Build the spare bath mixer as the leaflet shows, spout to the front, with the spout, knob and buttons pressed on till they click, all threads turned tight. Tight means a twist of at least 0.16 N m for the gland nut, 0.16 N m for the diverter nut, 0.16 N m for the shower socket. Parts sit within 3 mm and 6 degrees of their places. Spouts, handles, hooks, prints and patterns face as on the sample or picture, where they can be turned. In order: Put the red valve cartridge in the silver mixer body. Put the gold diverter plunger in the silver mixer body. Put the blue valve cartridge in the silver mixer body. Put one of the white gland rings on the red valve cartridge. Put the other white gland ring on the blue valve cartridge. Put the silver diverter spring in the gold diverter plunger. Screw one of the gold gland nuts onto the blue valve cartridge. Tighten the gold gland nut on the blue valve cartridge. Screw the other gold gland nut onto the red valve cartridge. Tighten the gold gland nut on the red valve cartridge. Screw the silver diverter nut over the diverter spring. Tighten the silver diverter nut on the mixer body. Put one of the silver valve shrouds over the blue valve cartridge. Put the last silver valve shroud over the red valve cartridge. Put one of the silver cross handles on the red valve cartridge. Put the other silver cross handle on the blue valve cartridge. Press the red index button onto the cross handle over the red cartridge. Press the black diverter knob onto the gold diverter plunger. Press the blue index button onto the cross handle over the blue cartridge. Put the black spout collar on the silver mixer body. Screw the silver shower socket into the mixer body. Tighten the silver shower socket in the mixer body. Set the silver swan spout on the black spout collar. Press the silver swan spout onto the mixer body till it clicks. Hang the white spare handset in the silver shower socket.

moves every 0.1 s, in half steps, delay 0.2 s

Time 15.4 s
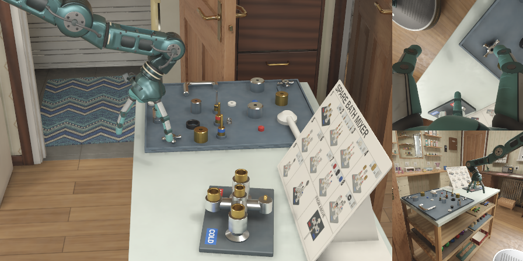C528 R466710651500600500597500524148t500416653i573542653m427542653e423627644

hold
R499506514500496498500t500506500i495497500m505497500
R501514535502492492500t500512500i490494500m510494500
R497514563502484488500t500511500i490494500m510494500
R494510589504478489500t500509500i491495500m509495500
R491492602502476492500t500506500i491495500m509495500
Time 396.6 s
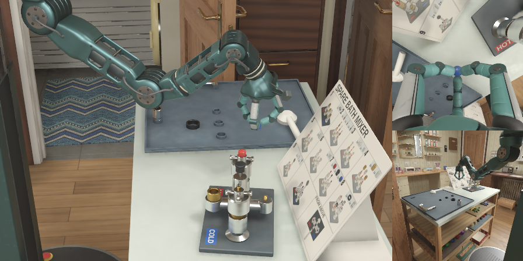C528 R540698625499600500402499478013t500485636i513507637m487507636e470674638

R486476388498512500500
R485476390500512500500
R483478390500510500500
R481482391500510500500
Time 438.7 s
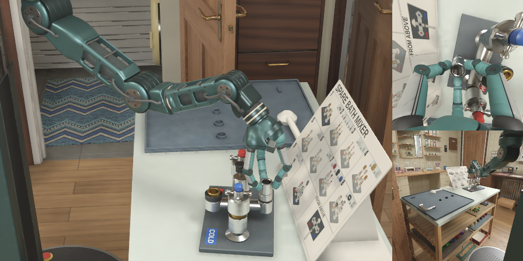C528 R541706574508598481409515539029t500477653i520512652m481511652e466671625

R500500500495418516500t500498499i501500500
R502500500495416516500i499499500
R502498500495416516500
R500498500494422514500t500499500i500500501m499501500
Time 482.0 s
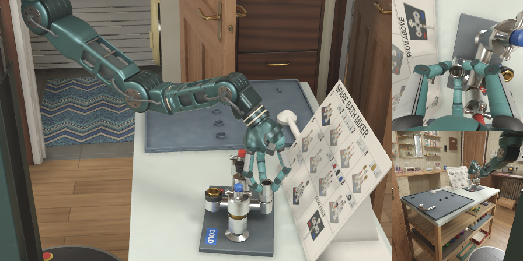C528 R541708574507598481409514540025t500479653i518510651m482510651e466671625

Rt500506498i495497498m506496498
R502498500500498498500t500499500i500500501m499500500
R502498500500496500500t500499500i501500500
R502500500500494500500t500498500i501501500m499501500
R502502500498470506500t500498499i501501499m499501499
R500502500494438512500t500497499i502501499m498501499
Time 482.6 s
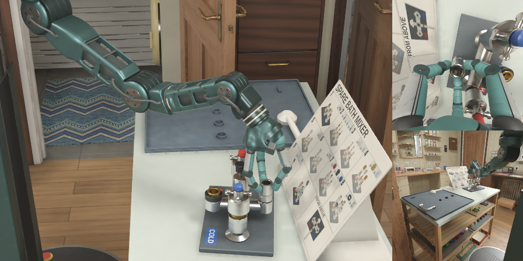C528 R541707574507598481409514538029t500477653i520512652m480511652e466671625

R500500500495420516500t500498500m498501500
R500500500495416516500m499500500
R500498500494422514500t500499501i500500501m499500501
R500498500496430512500t500499500i501500501m499501501
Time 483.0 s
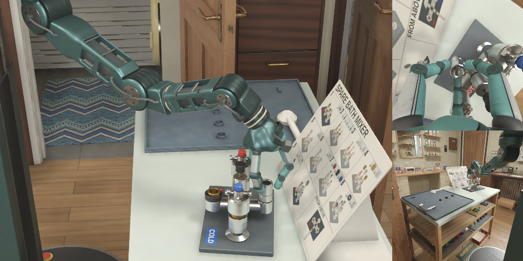C528 R541707574507598480401504486034t500474653i522513651m479512651e466665620

R500498498496442510500
R500500498498468506500
R498500500
Ri501501500
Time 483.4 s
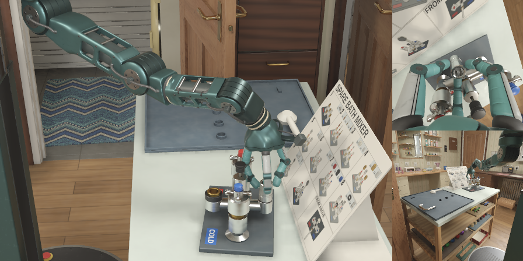C528 R541707574508598481414497448035t500473653i522513652m478513652e468652615

R500500500500500500500
hold
R500500500
hold
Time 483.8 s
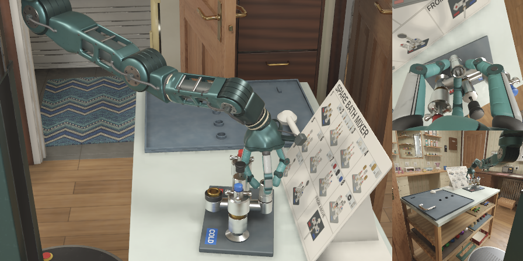C528 R541707574508598481415497448036t500473653i523513652m478513652e468651615

hold
Rt500504500i497499500m503498500
R500500500500502500500t500505500i497498500m504498500
R500500500500504500500t500505500i497498500m504498500
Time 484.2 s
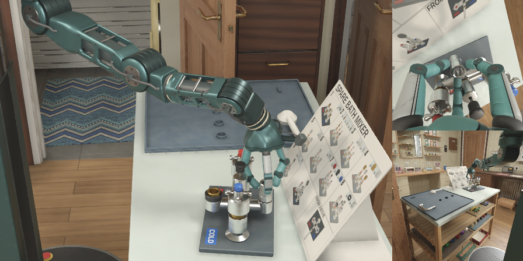C528 R541707574508598481415496448035t500474653i523513652m478513652e468652615

R500500500500508498500t500505500i496498500m504498500
R500500500502532494500t500501500m499500500
R500500500504560488500t500503499i498499499m503498499
R500500502506576486500t500508496i492495496m510494495
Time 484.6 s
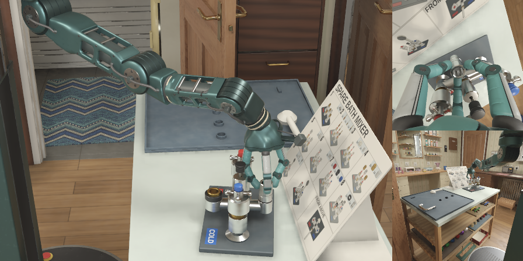C528 R541707574508598481412498453028t500478653i520512652m480511653e468653615

R500500502505582484500t500514493i486492492m517490491
R502500500505584482500t500516493i484491492m518489490
R502498500505582482500t500515493
R502496500504556488500i486492493
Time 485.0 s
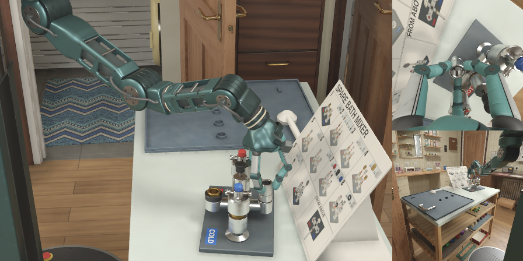C528 R541708574507598481401509508025t500479652i518510651m482511652e466667621

hold
R502496500500504498500
hold
Rt500513494i489493495m515491493
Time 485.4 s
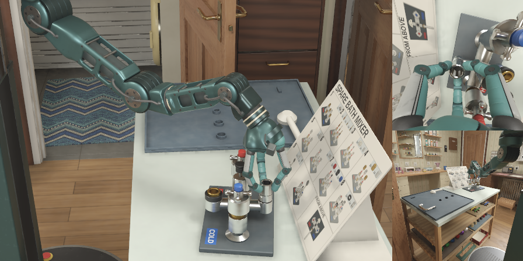C528 R541708574507598481409514540025t500479653i518510651m482511652e466671625

Rt500506498i495497498m506496497
R502498500500498500500t500499500i501500500m499500500
R502498500500496500500t500499500
R502498500500494500500t500498500i501501500m499501500
R500500500498470506500t500498500i501501500m499501500
R500500500494438512500t500497500i502501500m498501500
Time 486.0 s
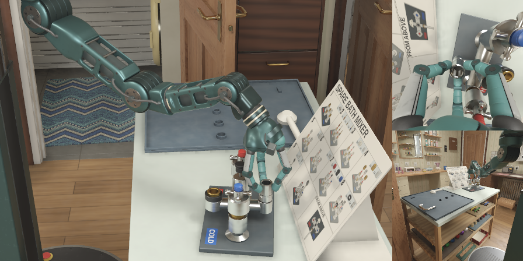C528 R541707574508598481409515538029t500477653i520511651m480512652e466671625

R500500500495420516500
R500500500495416516500
R500500500494422514500t500499500
R500500500496432512500i501500501
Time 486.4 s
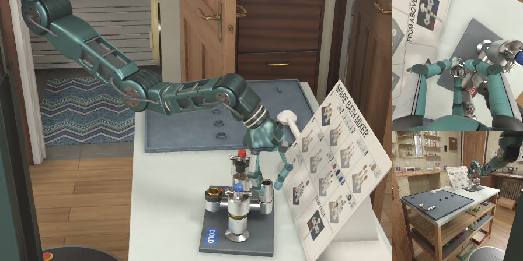C528 R541707574507598480400508502033t500474653i521512651m478513652e466668621

R500500500496442512500
R500498500498466506500i501501501m499500500
hold
hold
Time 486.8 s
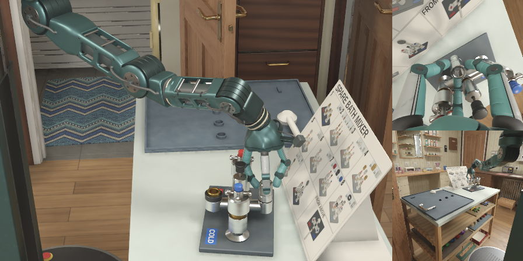C528 R541707574507598481414496449035t500474653i522513652m478513652e468652615

Rt500502499i499500500
Rt500506499i496498500m504498500
R500500500500502500500
R500500500500504500500t500505500i496497500m504498500
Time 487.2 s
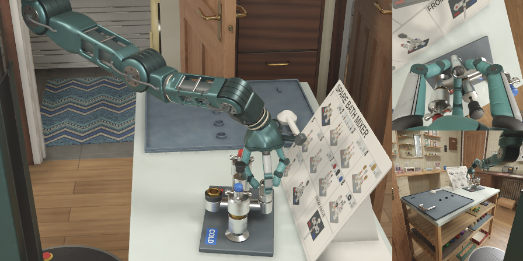C528 R541707574508598481415497448033t500476652i522513652m478513652e468652615

R500502500500508500500t500499500i500500499m504497500
R500502500502534494500t500502499i495497498m504498498
R500502500504560488500t500508497i489494495m510494495
R500500502505576484500t500513494i484491492m515491491
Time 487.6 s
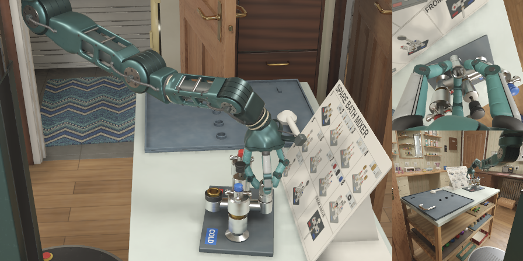C528 R541707574507598481409498458028t500478652i520512652m480511653e468656616

R502500502505582484500t500515493i484490491m517490491
R502500502505584484500t500513494i486492493m514492493
R502498502505582484500t500514493i485491492m515491492
R502498500504556488500t500515493i486491493m515491492
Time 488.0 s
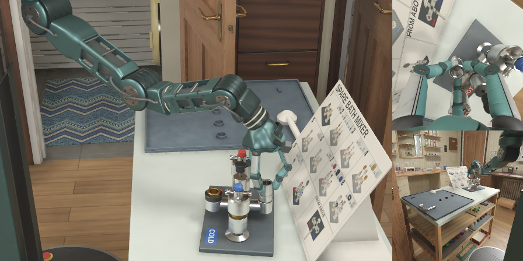C528 R541708574507598481402510516025t500479652i518510651m482510651e466669622

R504498500500524494500i486491493m515490492
Rm515490492
hold
Rt500513495i488492495m513491494
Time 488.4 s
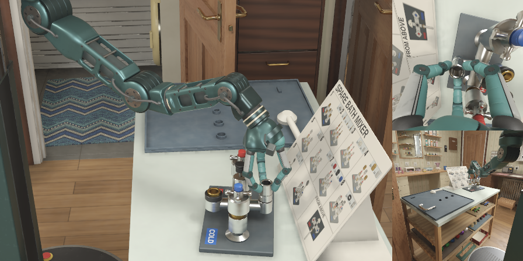C528 R541708574507598481410514540025t500479652i517510651m482510651e466671625

Rt500505498i495497498m505496498
R502498500500496498500t500499500i500500501m499500500
R502498500500496500500i501500500
R502500500500494502500t500498500i501501500m499501500
R502500500496468506500t500498499i501501499m499501499
R500500500494438512500i501501499m498501499
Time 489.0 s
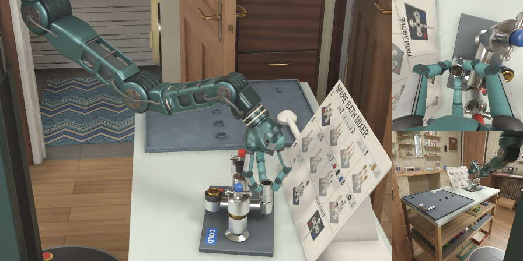C528 R541707574507598481409515539028t500477653i519511652m480511652e466671625

R500500500495420516500m499501500
R500500498495416516500t500499500
R500500498496424514500
R500498500496432512500i501500501m499500501
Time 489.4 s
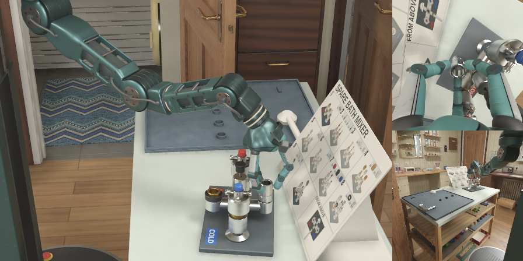C528 R541708574507598480400506494032t500475652i521512651m479512651e466665620

R500498500496442510500
R500500500498466506500
Rt500499500
Ri501501501m499500500
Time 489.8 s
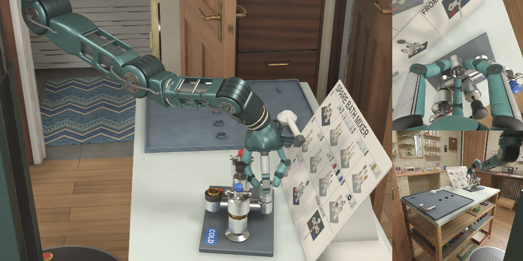C528 R541707574508598481414497449034t500474652i522513652m478513652e468651615

R500500500
Ri501501500
Rt500502501i497498500m503498500
Rt500504501i495497500m504498500
R500500500500502500500t500504500m504497500
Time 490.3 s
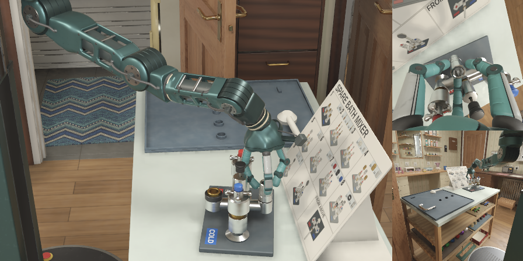C528 R541708574507598481415496448035t500474652i522513652m478513652e469651615

R500500500500504500500t500506500i498499500m504497500
R500500500500510498500t500506500i500500499m501500500
R500500500502536492500t500501500i496498499m503498499
R500500500504562488500t500506497i489494495m510494495
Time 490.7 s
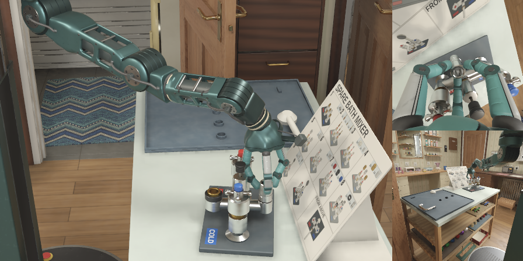C528 R541707574507598481413497451028t500479653i520512653m480511653e468653615

R500502500506578486500t500511494i482490492m517490491
R500500502505582484500t500514493i481489490m519489490
R500500502505584482500
R502500502505580484500t500514493
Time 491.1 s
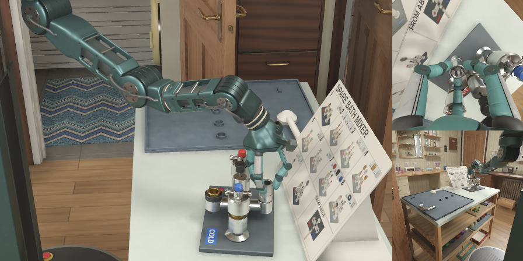C528 R541708574507598481400507502025t500479653i518510652m482511652e466667621

R502498502504552488500
R504498500500520494500t500515493i483491492m517490491
hold
hold
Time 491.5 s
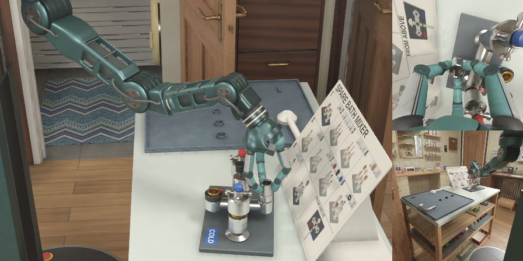C528 R541708574507598481409515540025t500478653i517510652m482510652e466671625

Rt500512494i487492493m513492493
R504498500500496500500t500505498i495497498m505497498
Rt500499500i501500500m499500500
R502498500500490500500t500499500
R502500500498462506500t500498500i501501500m499501500
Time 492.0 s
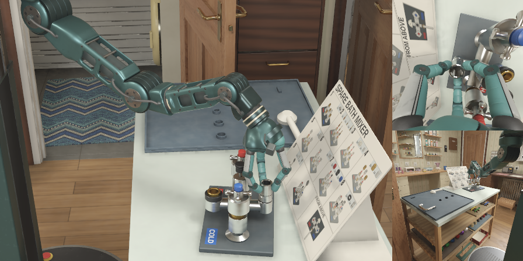C528 R541708574507598481409514539026t500478653i518511652m482511652e466671625

R502500500494432514500t500498500i501501500m499501500
R502500500495418516500t500496500i502501500m497502500
R500500500495418516500
R498498500494426514500
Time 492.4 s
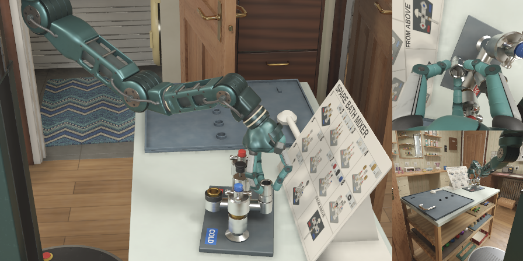C528 R541708574507598480401508506031t500475653i521512653m480512652e466667621

R500498498496432512500
R500500498498446510500i501501500
R500498500498472504500t500501500
hold
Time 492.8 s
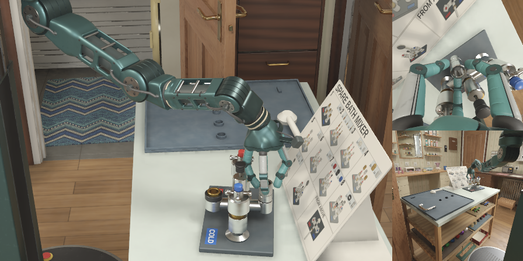C528 R541708574507598481411498454036t500472653i522513653m478513652e468653615

hold
R500500500500500500500
Rm499500500
hold
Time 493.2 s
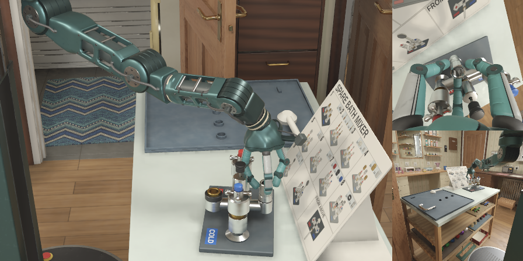C528 R541707574508598480415496448036t500473653i523513653m477513652e468652615

Rt500506500i496498500m504498500
R500500500500502500500i495497500
Rt500506500m504497500
R500500500500502500500t500502500i495497500m505497500
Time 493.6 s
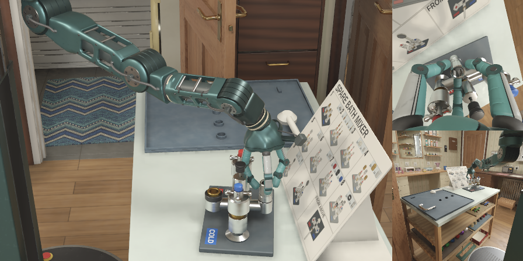C528 R541708574508598480414496448030t500477653i520512653m479512653e468652615

R500500500502514498500t500506497i494497497m506497497
R500500500504542492500t500511495i488493494m512493494
R500502500506568486500t500514493i484491491m516491491
R498500502505580484500t500513494
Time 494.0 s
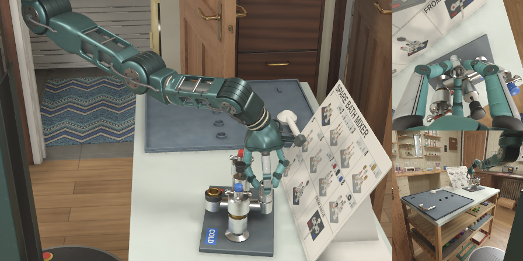C528 R541707574507598481410498456027t500479653i519511653m481511653e468653615

R500500502505582484500t500513494
R500500502505584484500t500512494i487492493m514492493
R500498502505576484500t500513494i486492493m515491492
R502498502502546490500t500515493i484491492m517490491
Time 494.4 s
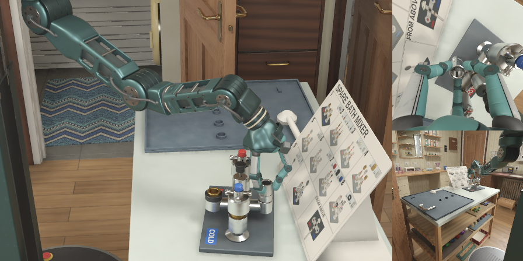C528 R541708573507598481403511520025t500479653i517510652m481511652e466669623

R502498502500516496500
hold
Rm517489491
Rt500510495i489494495m512492494
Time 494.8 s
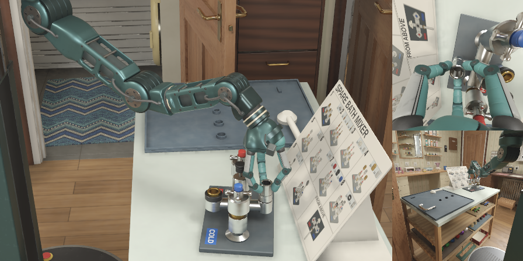C528 R541708573507598481410515540025t500480653i517510651m481511652e466671625

R502498502500498500500t500503499i497498499m504498499
Rt500499500i501500500m499500500
R500500502500496500500t500499500m499501500
R500500502498488502500t500498500i501501500m499501500
R500502502496460508500t500498500i501501500m498501500
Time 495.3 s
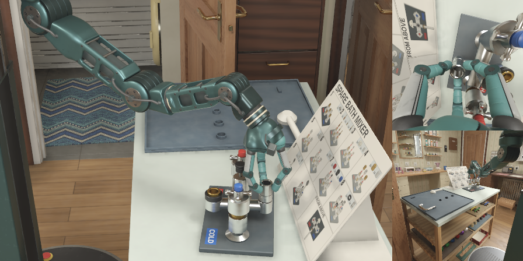C528 R541707574507598481409514539029t500478653i519511652m479512652e466670625

R500502500494432512500t500497500i502501500m497502500
R500500498495418516500t500497499i502501499m499501499
R500498498495418516500t500498499
R500498500494426514500t500499500m501500500
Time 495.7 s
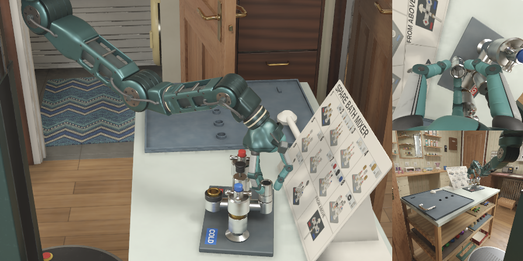C528 R541708574507598480400506497034t500475653i521512652m477513652e466667621

R500500500496434512500i501501501m500500501
R500500500496450510500m499500501
R500498500498474504500
hold
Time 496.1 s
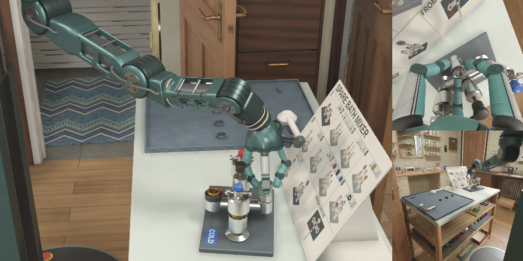C528 R541708574507598480413496451036t500473653i523513652m477513652e468653615

hold
hold
R498500500500502500500t500506500i496498500m504497500
hold
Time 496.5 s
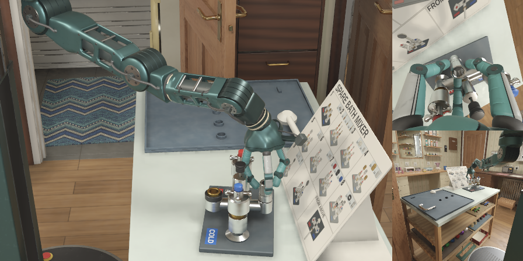C528 R541708574508598481415496448036t500473653i523513652m477513653e469651615

R500500500500502500500t500506500i496497500m505497500
R500500498500508498500t500501500i496497500m505497500
R500500498502534494500t500504498i496498498m504498498
R500500500506562488500t500510496i490494495m511494494
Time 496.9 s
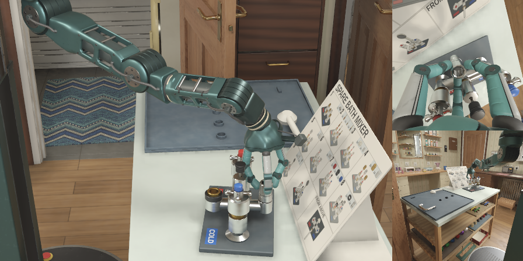C528 R541708574508598480413497450028t500478653i520511653m480511653e468653615

R500502500505576484500t500516493i485491491m517490490
R500500502505580484500t500513495i488493494m514492493
R500498502505584484500t500511495i490494495m513492494
R500500502505582484500t500513494i488493494m514491493
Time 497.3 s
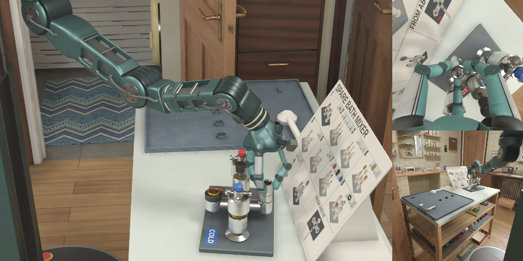C528 R541708574507598481400507500025t500479653i518510651m481511652e466667621

R502498502504556488500t500514493i487492493m516490491
R502498502502522494500t500516493i486492493m518489491
Rm518489490
Rm517489490
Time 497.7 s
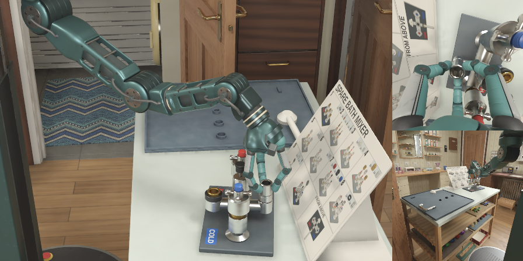C528 R541708574507598481409514540025t500479653i517510651m481511652e466671625

Rt500513494i488493494m515490492
Rt500506498i495497498m506496497
Rt500499500i500500501m500500501
R502498502498498500500t500499500i501500500m499500500
R500500502498494500500t500498500i501501500m499501500
R500502500498470506500t500498499i501501499m498501499
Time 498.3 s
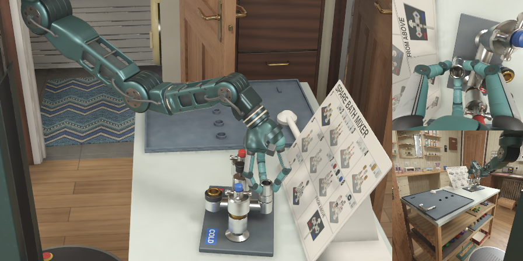C528 R541708574507598481409514539028t500477653i519511652m480512653e466671625

R500502500496438512500t500496499i502501499m497502499
R500500500495420516500t500497500i502501499m498501500
R500500498495418516500
R500498498494424514500
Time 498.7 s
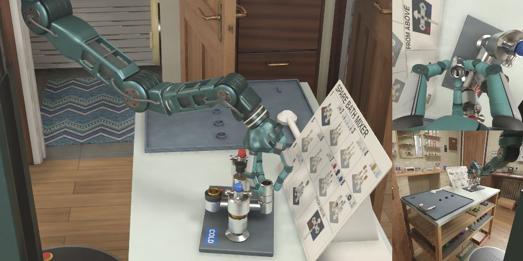C528 R541708574507598480401509509034t500474653i521512651m478513652e466667621

R500498500494432512500i500500501
R500500500496442510500
R500500500498466506500i500500501
R498498500500488502500t500500499i501500500
